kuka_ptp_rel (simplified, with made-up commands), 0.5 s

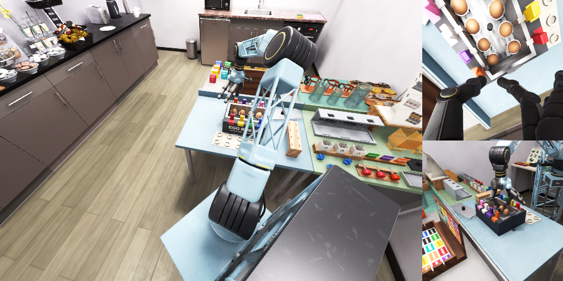R joints 68 48 37 74 -26 69 -123, 599 -576 958, -1 6 -100, -4 100 6, 22, tips 0 -25 176, 30 124 157, 0 20 177, -30 125 157. Torso joints 437. Camera -2 152 1583, 48 -41 -77, -65 -76 0

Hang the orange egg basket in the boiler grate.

PTP_REL {A1 -2.42, A2 4.50, A3 1.31, A4 -7.33, A5 -7.00, A6 8.21, A7 -22.04}
GRIP(21.5)
SET_thumb({thumb_x 0.0, thumb_y -2.8, thumb_z 2.1})
SET_index({index_x 0.0, index_y 3.3, index_z -3.1})
SET_middle({middle_x 0.0, middle_y 8.0, middle_z 3.3})
SET_ring({ring_x 0.0, ring_y 2.8, ring_z -2.9})
